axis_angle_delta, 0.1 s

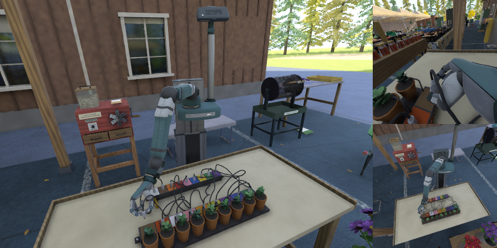R 733 -312 91, 73 22 -65, 29 -96 0, 2, tips 17 35 106, 19 59 108, 6 45 62. Base. Camera 1317 -181 712, -93 10 -37, 13 99 -5

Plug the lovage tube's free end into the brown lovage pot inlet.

position: 2.2 1.0 -2.1; rotation: 0.05 -0.22 0.97 1.2; gripper: 0.0; thumb: 0.4 2.2 -1.3; index: 0.4 -2.0 -1.4; middle: 0.0 0.0 0.0
base: 0.0 0.0 0.0
